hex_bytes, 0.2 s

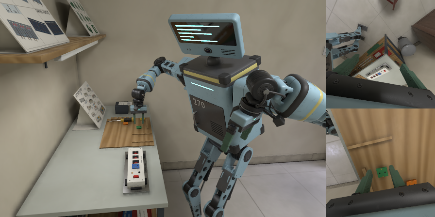R -163 644 1433, 0 100 0, -99 0 -13, 45. L 242 352 639, -17 97 19, -74 0 -67, 110. Base. Camera 715, 1 35 94, 100 -2 0

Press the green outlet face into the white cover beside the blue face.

6CC7EF80080080080097C800800800800800800000800800800
